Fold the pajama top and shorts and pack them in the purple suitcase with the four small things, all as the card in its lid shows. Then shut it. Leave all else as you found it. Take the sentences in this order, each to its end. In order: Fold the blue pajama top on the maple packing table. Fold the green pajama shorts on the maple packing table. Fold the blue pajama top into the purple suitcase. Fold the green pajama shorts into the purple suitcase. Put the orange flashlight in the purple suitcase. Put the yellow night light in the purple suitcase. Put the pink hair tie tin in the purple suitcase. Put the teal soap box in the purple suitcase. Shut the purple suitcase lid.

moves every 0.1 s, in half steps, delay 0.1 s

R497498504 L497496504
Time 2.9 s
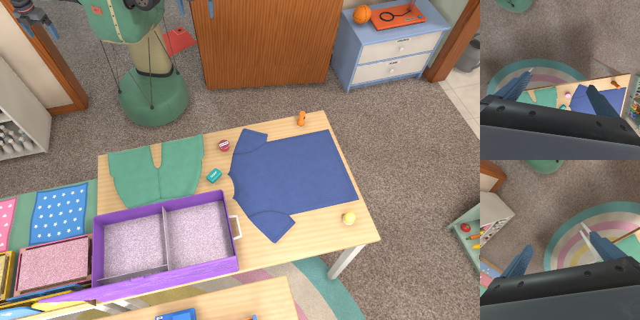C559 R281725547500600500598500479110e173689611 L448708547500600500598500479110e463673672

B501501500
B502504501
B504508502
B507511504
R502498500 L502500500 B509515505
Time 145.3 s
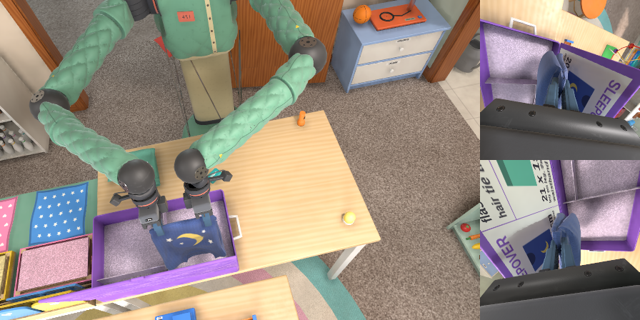C559 R430732332508594467479534591008e333701435 L464732338508594466522466409008e543678454

hold
hold
hold
hold
hold
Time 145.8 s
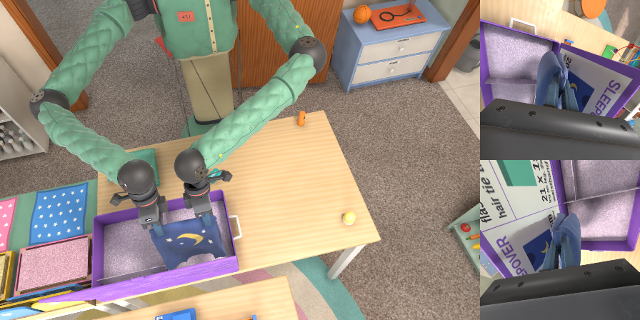C559 R430732332508594467479534591008e333702435 L464732338508594466522466409008e543678454

hold
hold
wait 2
R501516494498500500500 L502516496498502500500
R499536486496500500500 L501536486496502498500
R502554482494502499500 L502554482494502497500
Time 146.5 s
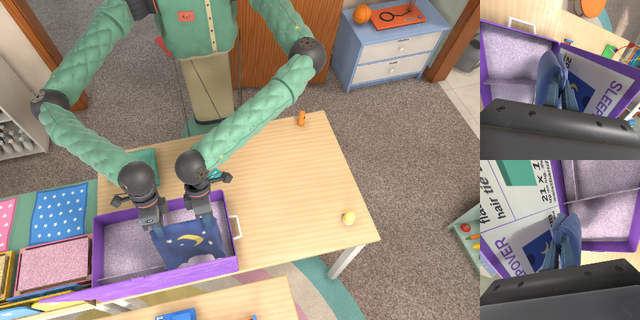C559 R430735330508594466479535591008e333702435 L464735337508594466521465409008e543679454

R504562480494502499500 L504560480494500497500
R506564482494500499500 L506564482494500499500e469548489
R507562487 L505562486e467546489
R505556490 L507556491e467544489
R505550494 L505552494
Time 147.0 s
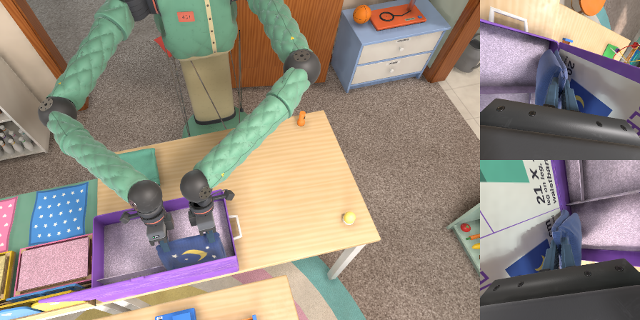C559 R431753325508592462479539590008e335710435 L465753331508592463521462410008e540688453

R502546500 L502544500
R499538506 L501538506
R496530518 L500530518
R495522528 L497520528
R494512538 L494514538
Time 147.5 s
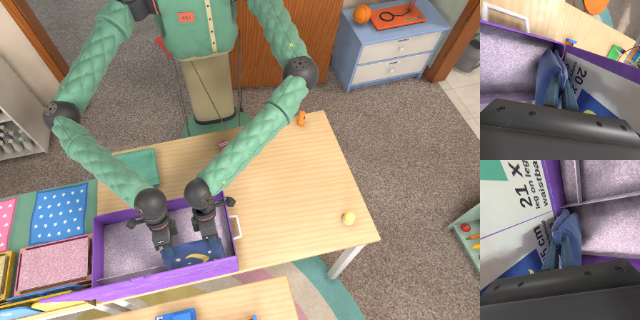C559 R431765326508592462479539590008e335717436 L465764333509592462521461410008e539695453

R493510546 L493512546
R491510549 L493510550e506512503
R491512553 L493512554e508510503
R490512555 L490514555
R491518553 L491518553
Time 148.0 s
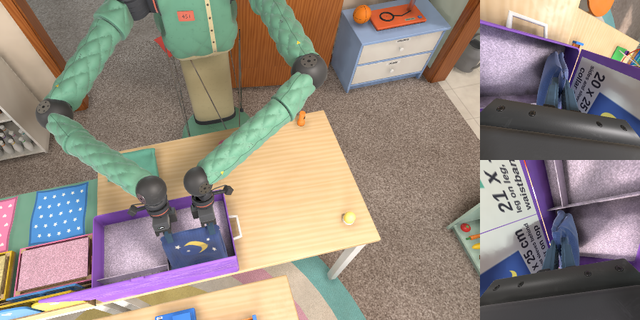C559 R428768339508592462479539590008e326719440 L462769345508592462521461410008e547695455

R495510532 L495508532
L499502512
R502496502
hold
hold
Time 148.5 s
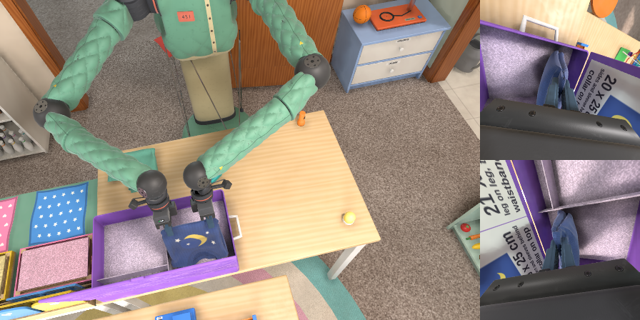C559 R427771344508592462479539590008e322721443 L461771350508592462521462410008e550697456

hold
R502494504 L502494504
R502494504
hold
hold
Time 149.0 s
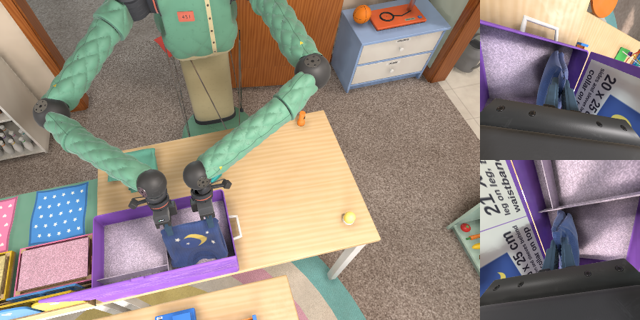C559 R427771344508592462479539590008e322721443 L461771351508592462521461410008e550697456

L502496504
hold
R502494500 L502494500
R506480484 L508480485
R512464463e540486478 L512464465
R515458447e555484471 L515458449
R514460441e561486470 L516460441
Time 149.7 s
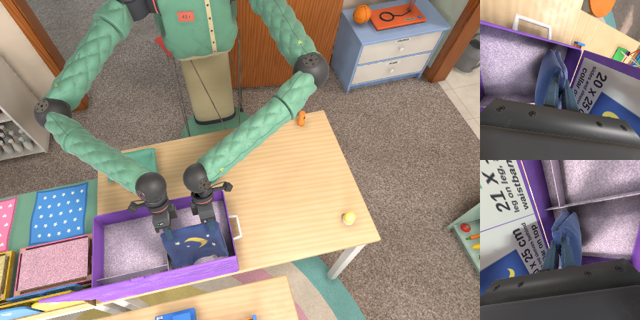C559 R429766338509592462479539590008e325719441 L463766345508592463521462410008e548696455

R514466437 L516466435
R512474439 L514474437
R511482445 L513482445
R511490451 L511490453e435514486
R509500467 L511500467
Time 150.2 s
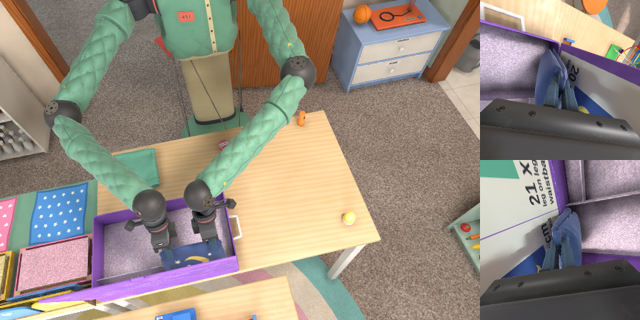C559 R432760320509592463479538590008e340714434 L466760326508592463521462410008e535694451

R508504481 L508504481
R503508492 L505510494
R502516504e522510498 L499516506
R499520514 L498518516
R496520522 L498520522
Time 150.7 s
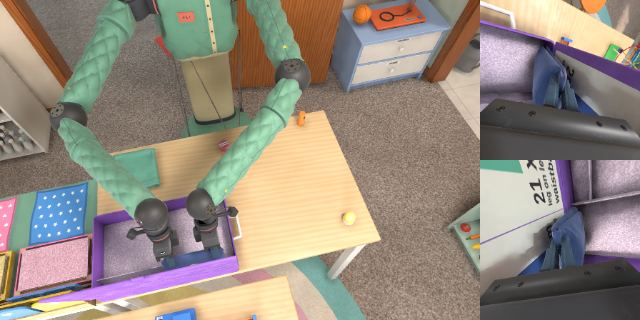C559 R433764318509592462479539590008e342715433 L467764325508592462521461410008e533696451

R495522532 L497524530
R494518536 L496520536
R494520542 L494520542
R493522546 L493522546
R491526549 L493526550
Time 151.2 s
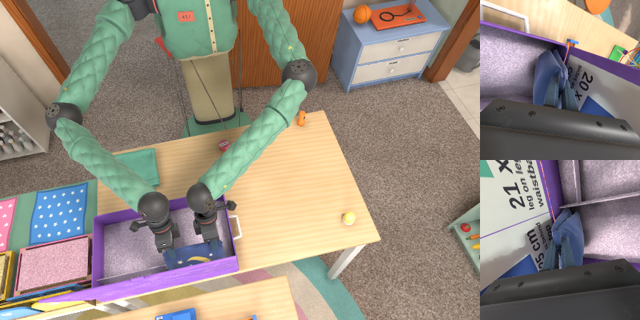C559 R431771326508592462479539590008e336719436 L465771333508592462521461410008e539698453

R491528551 L491528551
R491532553 L491532553e504522502
R491530549 L493532552
R495518534 L494520536
R499506514
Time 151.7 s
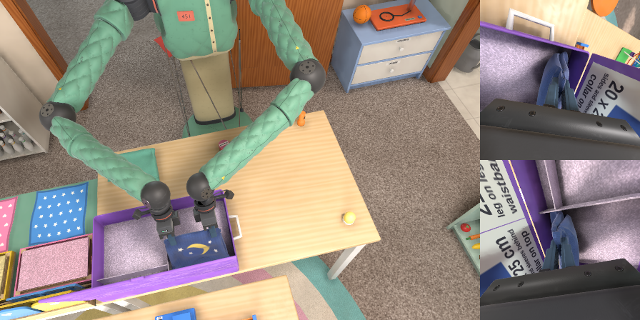C559 R428779339508592462479539590008e327723442 L463779346509592462521461410008e546701455

hold
hold
hold
hold
hold
hold
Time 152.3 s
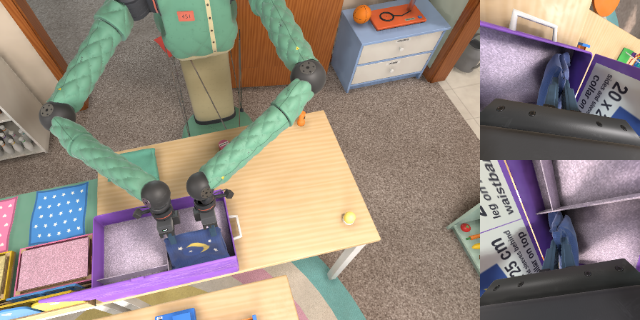C559 R428780340508592462479539590008e326724442 L462780346508592462521461410008e547702455

hold
R497512528 L497514528
R493530552502500500500 L493530554
R488538561504500500500 L490536561502502500500
R488538561504502500500e487518513 L488538559506502501500e500526500
R490540557506502503500 L490542557508500501500
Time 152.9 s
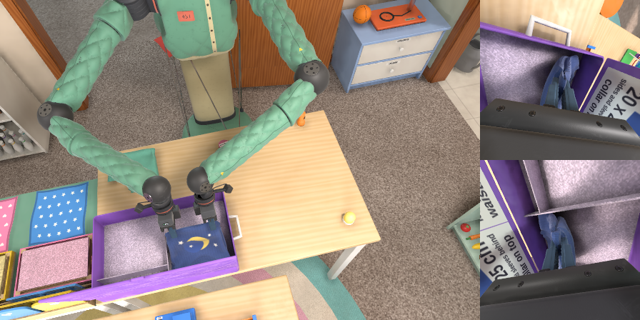C559 R427786349508593463479537590008e321727446 L461785355508592463521462410008e550705457

R491542553510500503500 L492542556510500501500
R493544550514500503500 L493544550514502503500
R491544547516500504500 L491544545516502504500
R492542541516500504500 L492544541516500504500
R492542537518500504500 L494542540518500504500e484534500
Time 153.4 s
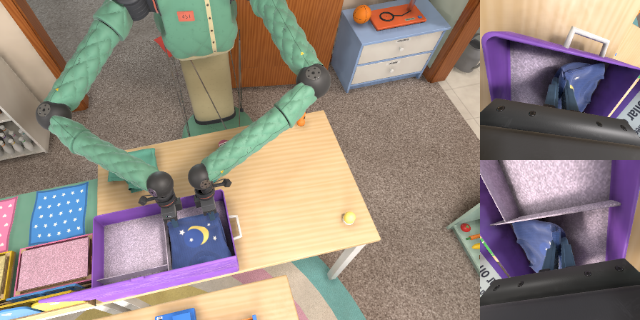C559 R424798362506596473478528593008e317731449 L458798369506596473522472406008e553711459

R495536532516500504500 L497536532516502504500e482530498
R497532526514500503500 L497532526514502503500e480532498
R498524520512500503500 L498524520510500503500
R498514516 L498514516506500503500
R499506510 L501506510
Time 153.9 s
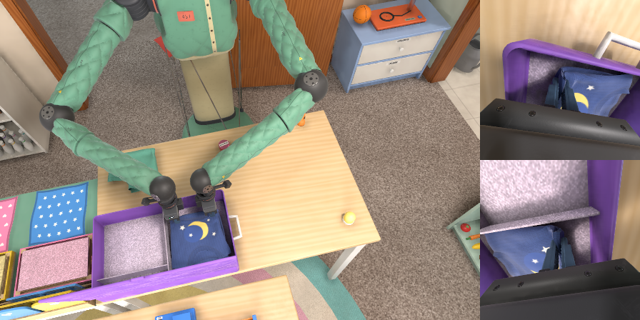C559 R423808370503599486477515596008e318734450 L457808376503599486522485404008e552717459

R499500506502502500500 L502500504502500500500
R502496502
hold
hold
hold
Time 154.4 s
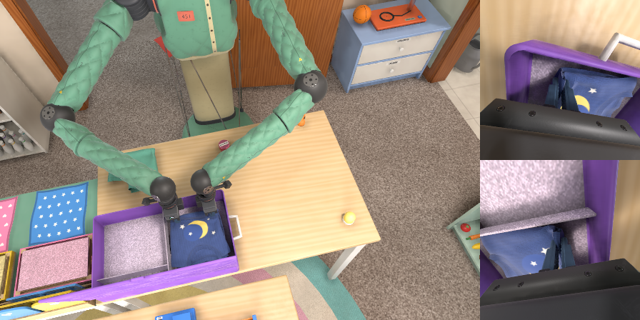C559 R422810371503599487478513597008e318735450 L456810377503599487523487403008e551718459

hold
R502498502 L502498502
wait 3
R500496504502500502507 L502496504502500500510
R499496506504500502517 L501496506504500500516
R501496506508500501500 L499498508506500501500
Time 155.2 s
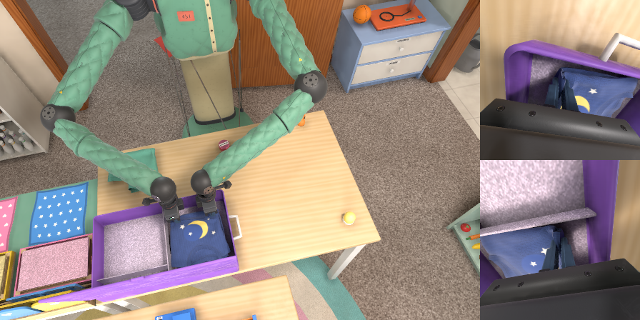C559 R422810371502599488478512597017e318735450 L457810377503599488523488403008e551719459

R501496508508500501507 L499498510508500503518
R499496510508500503500 L499496510508500503500
R499496510508500503500 L501496510508500501500
R501494508506500503500 L501494508506502501500
R499492508506500503500 L499490506506500503500
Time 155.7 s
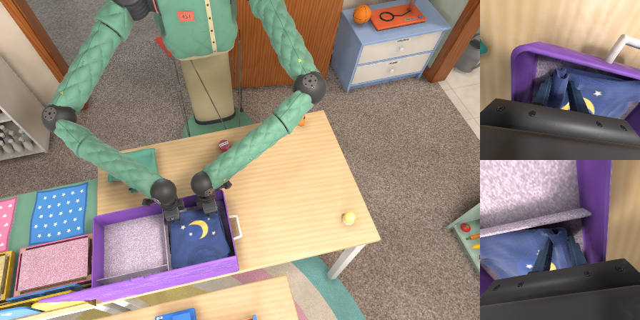C559 R422810373501600495478505597032e320735449 L456810379501600495523495403032e551720459

R499484508506500501500 L499484508506500503500
R499474510506500501500 L501476510506500501500
R499460510 L501460510504500500500
R499446506 L499446508e495480493
R501432506e505474488 L499432508e497472494
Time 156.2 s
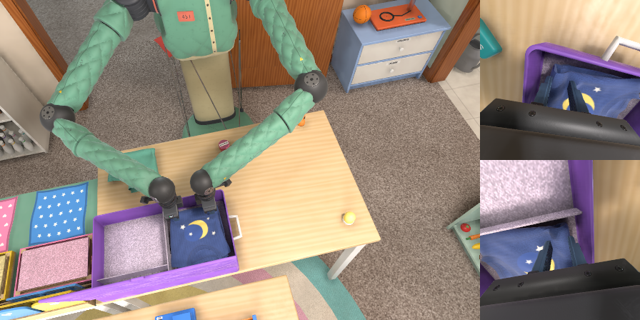C559 R422803374500600500478501597032e319733448 L456803381500600500523500403032e552718459

R501422508 L499422508e500470496
R501416512 L501418510e502466496
R500422516 L498424516
R499450510 L499450512
L501482506
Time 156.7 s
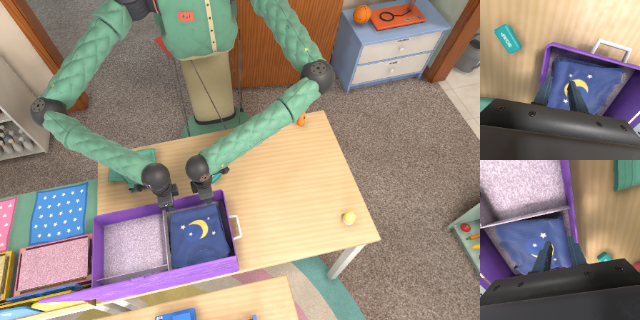C559 R421783377500600499478501597032e316724448 L455784383500600499522499403032e555707459

hold
hold
hold
hold
R501494506 L502494504
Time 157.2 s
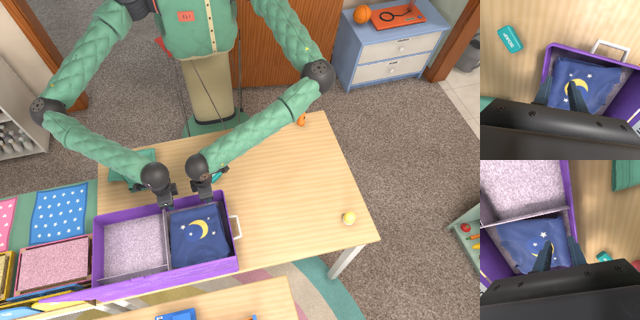C559 R421784377500600500478500597032e316724447 L455784383500600500523500403032e556706459

hold
hold
hold
L500496502 B500498500
B500492500
B499484500
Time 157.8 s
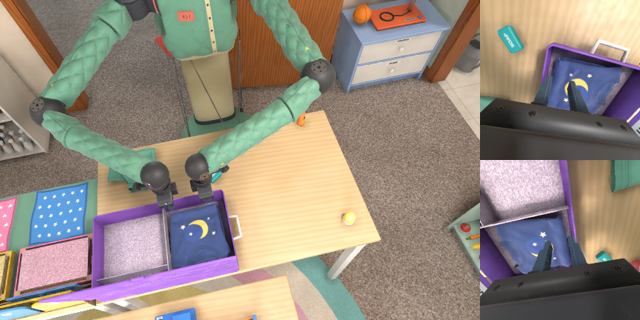C559 R421783377500600500478500597032e315724447 L455783383500600500522500403032e555706459

B498476500
B498468500
B498462500
B498456500
B497452500
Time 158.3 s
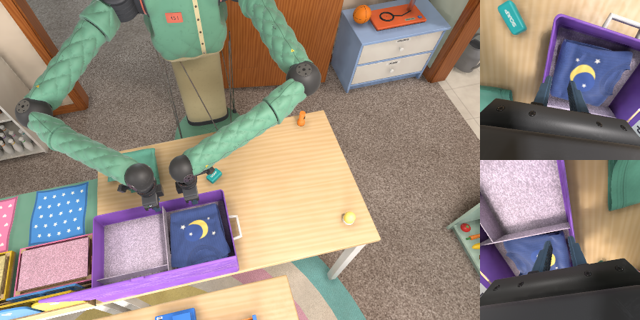C559 R406783375500600500478500597032e300724446 L440783382500600500522500403032e540706457

B497449500
B497449500
B497448500
B497451500
B497455499
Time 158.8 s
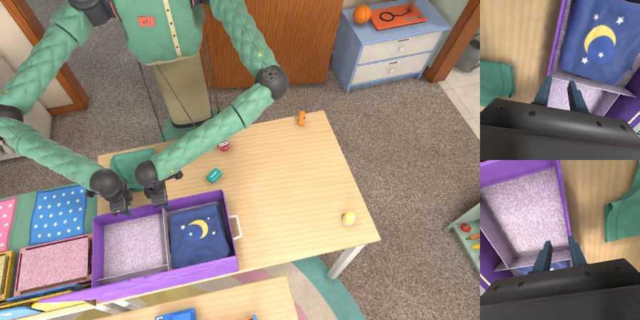C559 R379783371500600500478500597032e274724442 L413783378500600500523500403032e514706454

B498460499
B498466500
B498473500
B499482500
B500491500
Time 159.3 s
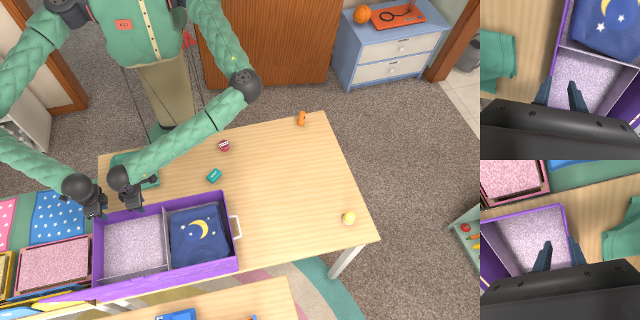C559 R359783369500600500478500597032e254724439 L393783375500600500523500403032e494706451

hold
hold
hold
hold
R497498506500500500504 L497496508500500500503
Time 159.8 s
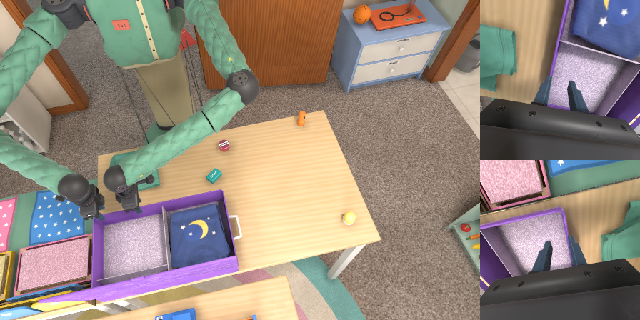C559 R358783368500600500478500597032e251724439 L392783375500600500523500403032e492706450

R497496526500504500500 L497498528500504500500
R497496550498506500500 L495498548498508500506
R496496562498504500503 L492496560
R494498564498502500506 L492496563498502500503
R492498563498502500500 L493500566498500500500e510504505
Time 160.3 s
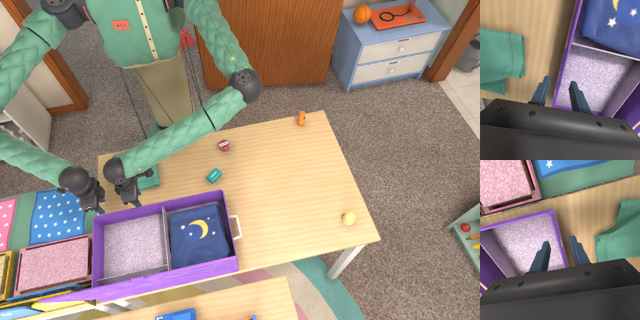C559 R356783377500600499480501598039e247724442 L390783383500600499519499402038e495706452

R491500565498500500503 L491500565498500500504
R493502570498500500500 L491500569498500500500
R493502574498500500503 L490502575498500500503
R492502582498500500500e474504521 L490504581498500498500e508508505
R491506586498500500504e474504523 L487506585498500498504e508508503
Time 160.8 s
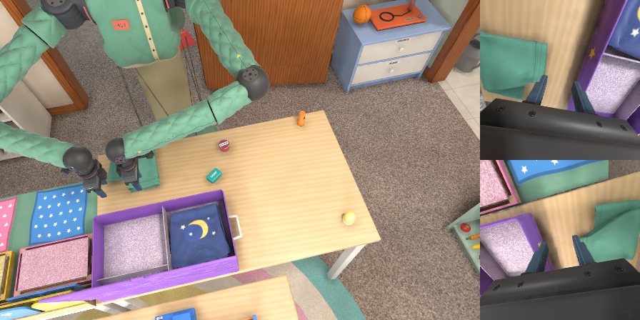C559 R354784395501600496481504598048e238726449 L387784402501600496519496402048e501706455

R491512590496500500500e473508525 L487510587496500500500e508514505
R491514590496500500503e473510525 L489514589498500500503e505518507
R491514590 L489516589498500500500e504520504
R491518588498500500500 L489518587498500500500e498520502
R492520578 L490520577498500500500
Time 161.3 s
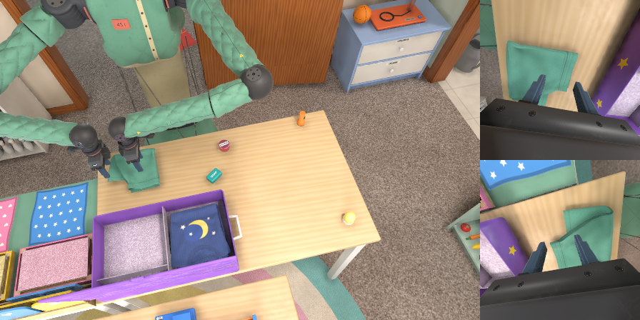C559 R351788419501600493481507598055e229726456 L384787426502600493519493402055e504708457

R491520571498500500500 L489522571498500500500
R492522561 L492522563
R494526556 L492526556
R495530550500500500500e493512513 L493532550498500500500
R496534544498500500500e493512513 L495536546
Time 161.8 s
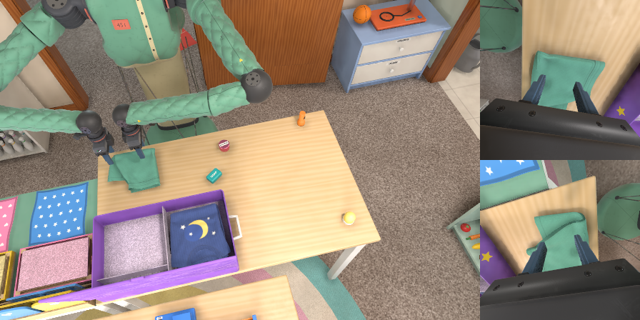C559 R349794437502600491481509598055e225731463 L381794444502600491519491402055e503714457

R494540538e495516514 L496538538
R497540534 L497538534
R500522520 L498522520
R501504508
hold
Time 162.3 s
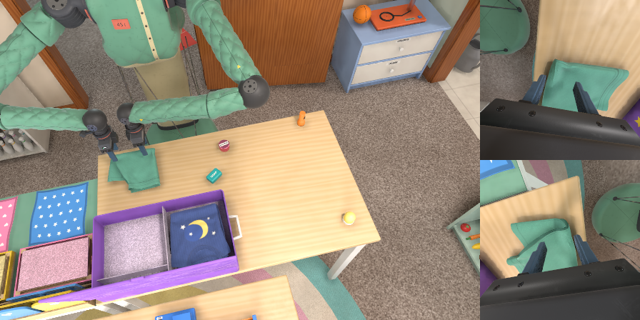C559 R348804446502599490481510598055e223734466 L380804453502600490519490402055e501722458

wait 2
R500498502
R498500500 L498500502
hold
R500498502
hold
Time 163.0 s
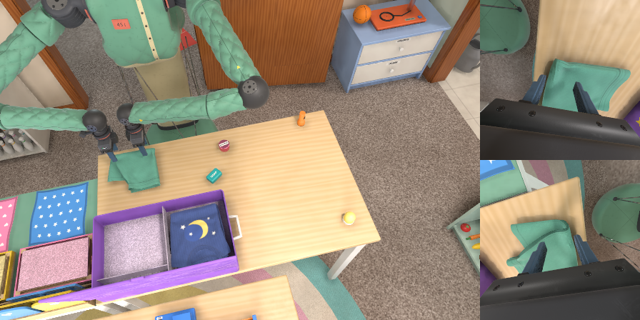C559 R347805446502599490481510598055e223734467 L380804453502600490519490402055e501722458

hold
R507508507 L506510503
R511522511 L508524503
R509530509 L506530503
R504528502 L504528500
R502522502 L502524500
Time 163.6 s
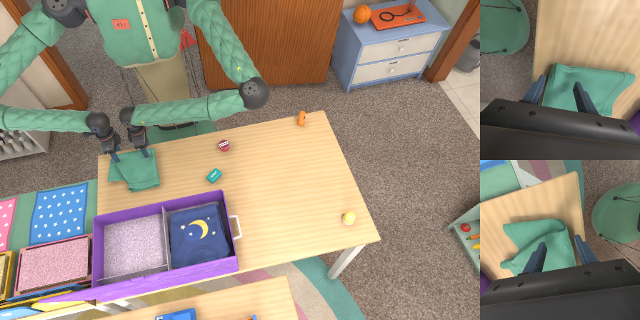C559 R349809448502599490481510598055e224737466 L380809453502600491519490402055e501725459

R500520502 L502520502
R502516502 L502516504
R502512502 L502514504e494502497
R502506502 L502508502e494500497
R502502502500500500496 L500500500500500500495
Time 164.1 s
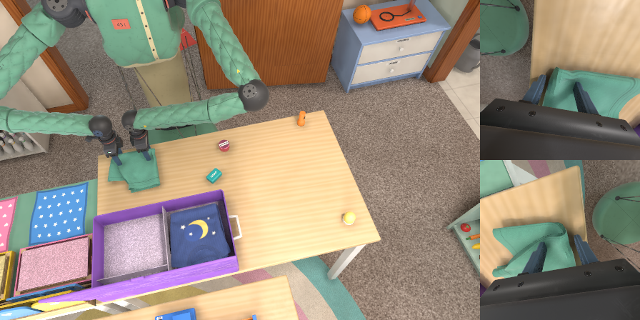C559 R348815447502599490481510598055e225740467 L381815453502600490519490402055e501727459

R502500500 L502500498
R502500496500500500489 L502500496500500500489
R503500494 L502500496
R502500496500500500494 L502500496500500500494
R503500494 L503500494
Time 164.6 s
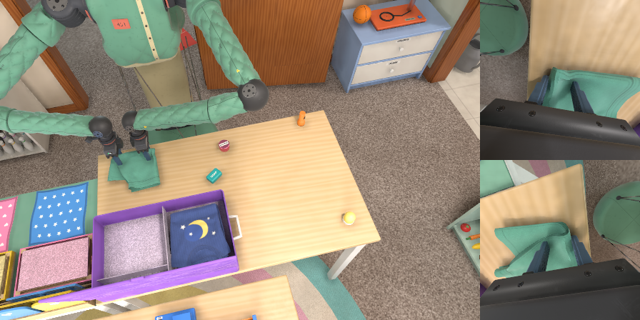C559 R349815446502599490481511598044e225740467 L381815452502599490519490402044e501727459

R503500494502500500494 L503500494500500500494
R503500494 L503500492
R503500494500500500494 L503502494502500500493
R503500494e505496492 L505500494
R503502494500500500493 L504502496500500500494
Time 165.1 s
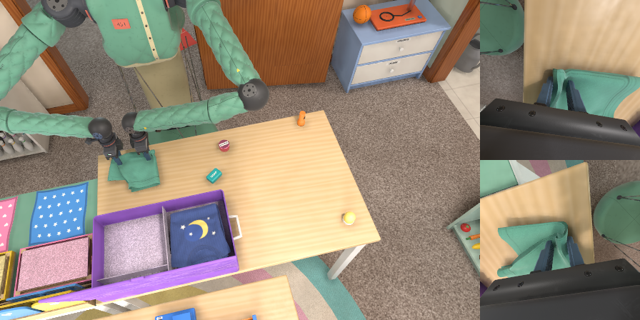C559 R349815445502599490481510598027e225740467 L381815450502599490519490402026e501727459

R503502494 L503502494
R503502494500500500493 L503502494500500500493
R503502494 L505502494
R503502494500500502494 L504504496500500500494
hold
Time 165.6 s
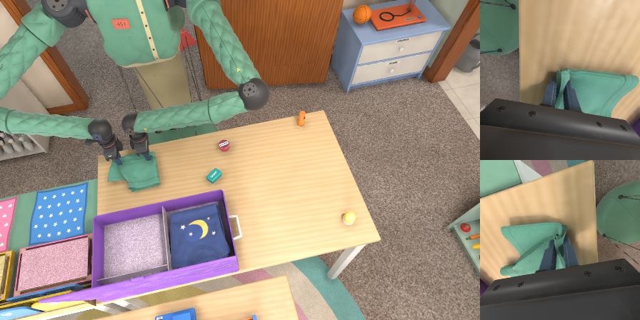C559 R349815443503599490481510598015e226739466 L381815448502599490519490402014e501726459

R502504498500500500495 L504504500502500498495
R500504500500500500495 L504504500502500498495
L502504500500498500500
hold
hold
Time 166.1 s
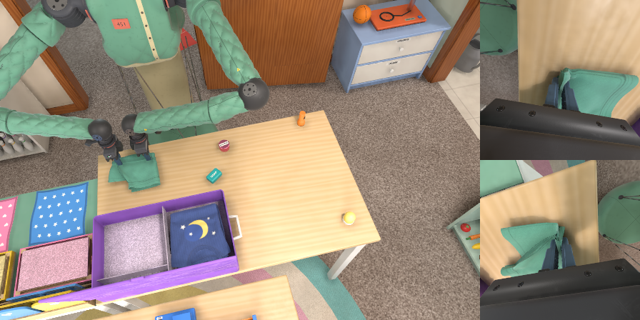C559 R350815442502599490481510598008e226739465 L381815448502600490519490402008e501726459

L504504500
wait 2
R500492498 L504492498
R501480494 L505480494
R503468492 L505468492
R503458488 L505458490
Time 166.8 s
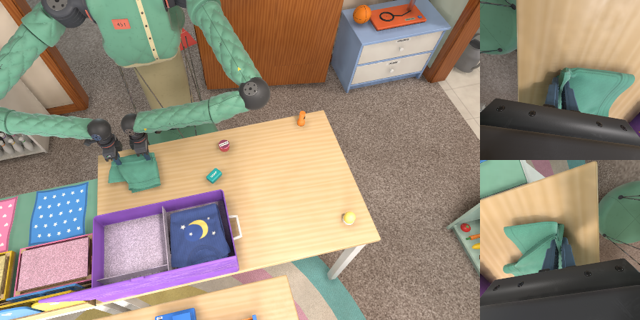C559 R350812441502599490481510598008e226738465 L382812447502600490519490402008e502725459

R504450484498500500500 L506450484498500500500
R506442479496500500500e502474484 L506442477494500499500
R507436471492500499500e506472480 L507436473494500497500e501456492
R509432467492500499500e506474482 L507432467492500497500e501452490
R510430463492500499500e506476482 L508430463490500499500e503454494
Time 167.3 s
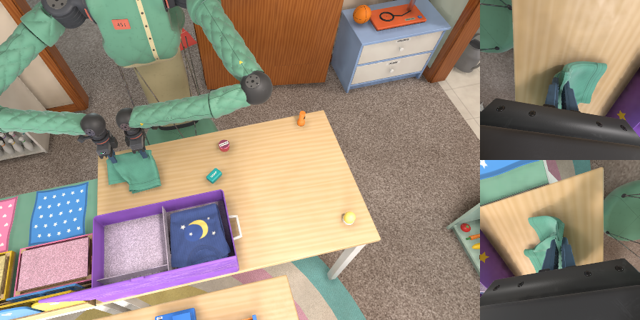C559 R351797435503599486481514597008e226732462 L383797440503599487519486403008e503716458

R510430463492500499500e506476482 L510430463492500499500
R508434465492500499500e508480485 L510434465492500497500
R507438467492500499500e508480485 L507436467492500497500
R507438467492500499500e508478485 L507438467492500499500
R507438467492500499500e508478485 L507440467492500499500
